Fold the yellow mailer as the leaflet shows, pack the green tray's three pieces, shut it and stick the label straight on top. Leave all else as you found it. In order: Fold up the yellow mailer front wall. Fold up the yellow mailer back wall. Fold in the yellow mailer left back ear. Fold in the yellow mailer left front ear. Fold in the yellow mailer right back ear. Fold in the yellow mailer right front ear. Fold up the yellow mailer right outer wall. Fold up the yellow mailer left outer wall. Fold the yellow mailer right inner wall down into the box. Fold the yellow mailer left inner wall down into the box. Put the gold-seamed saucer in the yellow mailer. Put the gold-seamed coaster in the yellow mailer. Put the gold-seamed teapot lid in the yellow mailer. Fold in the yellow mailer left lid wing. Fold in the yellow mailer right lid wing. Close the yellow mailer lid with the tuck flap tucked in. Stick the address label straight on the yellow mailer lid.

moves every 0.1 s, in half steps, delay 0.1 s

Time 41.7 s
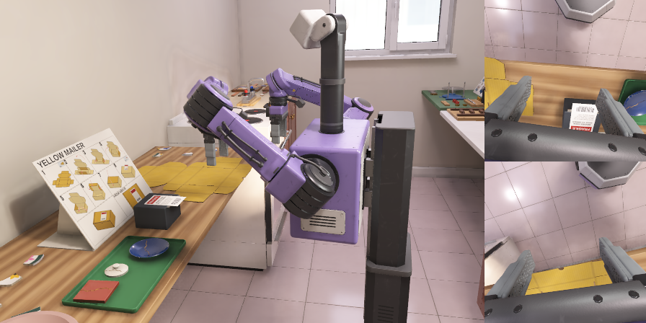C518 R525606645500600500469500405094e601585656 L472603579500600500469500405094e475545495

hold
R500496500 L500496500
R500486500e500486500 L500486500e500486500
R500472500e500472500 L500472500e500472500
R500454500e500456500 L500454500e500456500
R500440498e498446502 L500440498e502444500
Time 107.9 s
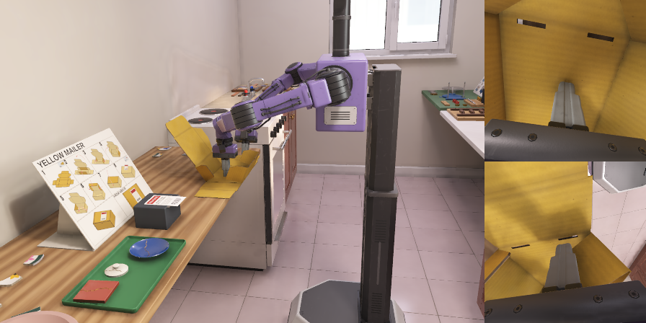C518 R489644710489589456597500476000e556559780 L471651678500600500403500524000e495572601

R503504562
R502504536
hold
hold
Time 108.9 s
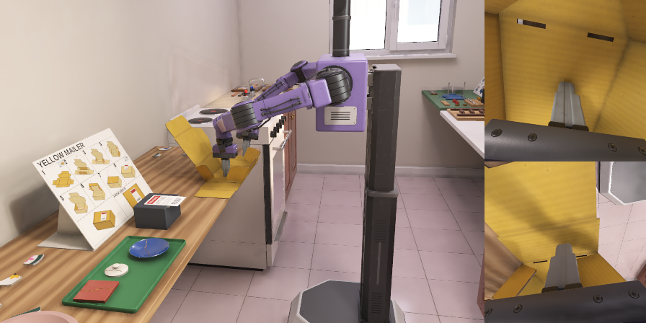C518 R490644722486591461597504474000e562558784 L471651678500600500403500524000e495572601

R540494548500498496500 L512514495
R549490557 L518514493500494500500
R557488561500496496500 L524514491
R559488563 L528514491
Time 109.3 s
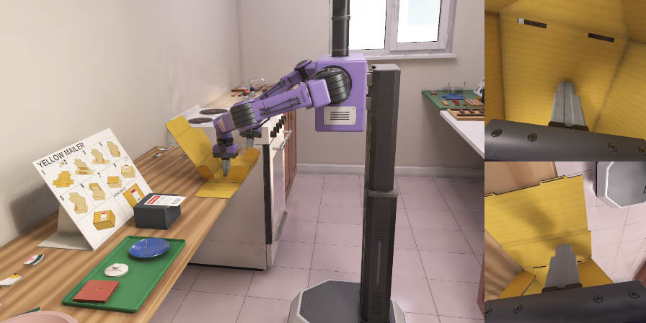C518 R495643729487591461597503475000e569557786 L471651678499600500403499523000e495572600

R557490559498496496500 L526514491498496496500
R547492552498498496500 L522516493
R538494542 L514518495
R523496527
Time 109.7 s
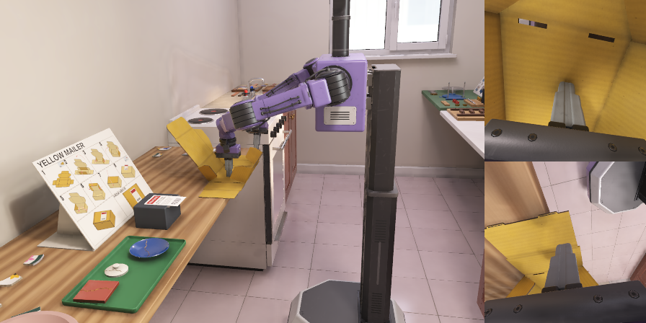C518 R504642737489591461597501476000e579556789 L474651677499600500402499521000e495571599

R513498515
hold
hold
hold
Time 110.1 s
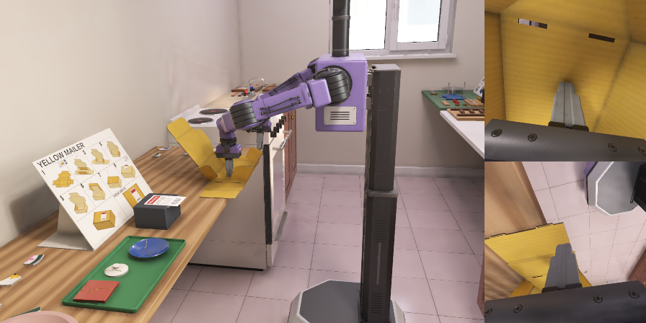C518 R507641741490591460597500476000e584555789 L474651677499600500402499520000e495571599

hold
R501516516498498500500
R504532534494498502500
R509556557488496501500 L506518496
R513574569484496503500
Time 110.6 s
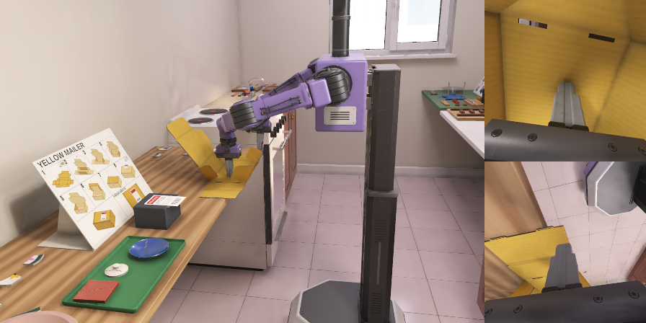C518 R507643742490591460597500477000e584556789 L474651677499600500402499520000e495571599

R507592558484496503500
R498600534e466534492 L504518496
R486582499494498502500 L504518496500500498500
R479550473
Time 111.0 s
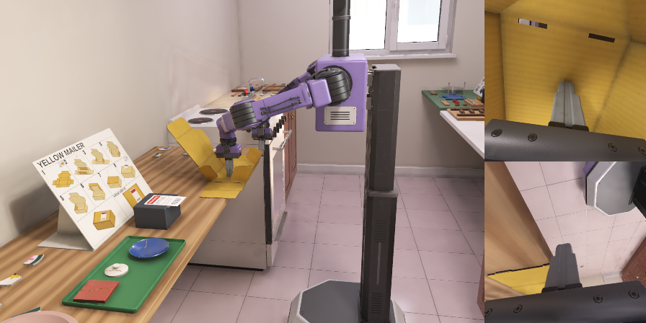C518 R509655751490587452598499479000e582559789 L474651677499600500402499520000e495571599

R482504467
R486462469
R489428471
R492410470
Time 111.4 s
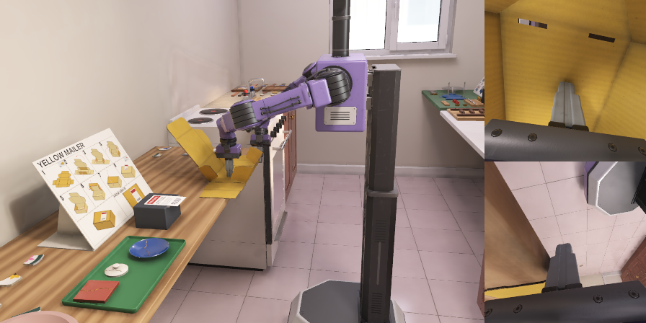C518 R506659747490587451598500480000e578561788 L474651677499600500402499520000e495571599

R488408461
R484418455500500502500
R475426449500502504500
R465432446502504506500
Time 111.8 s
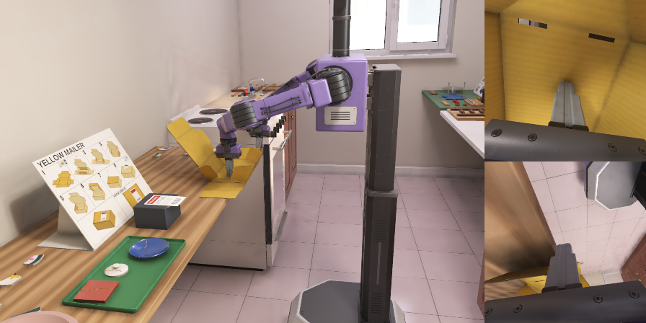C518 R505646743490587452598500479000e581557789 L474651677499600500402499520000e495571599

R453438442502506508500
R445446439503506510500
R443458437503506512500e466494494
R443468435503508512500e460500492
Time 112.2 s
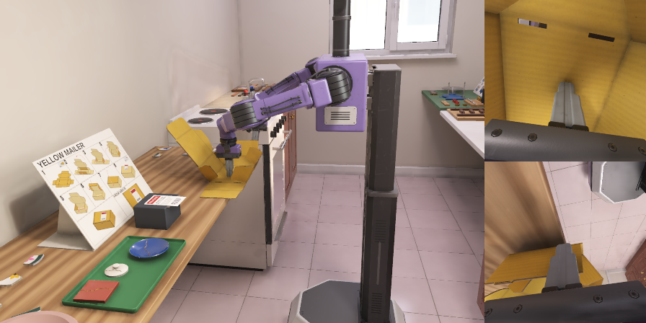C518 R500636736485587453597504477000e580555789 L474651677499600500402499520000e495571599

R445476433505508512500
R450484429507508512500
R454492426509506510500
R460498422510504508500
